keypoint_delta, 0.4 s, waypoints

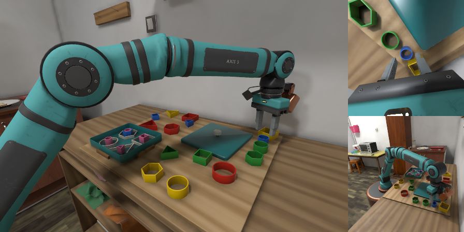R 318 269 562, 0 100 0, -36 0 93, 49. Base. Camera 340, -2 34 94, 100 5 0

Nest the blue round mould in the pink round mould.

R496531501503500500503500500 B500500500
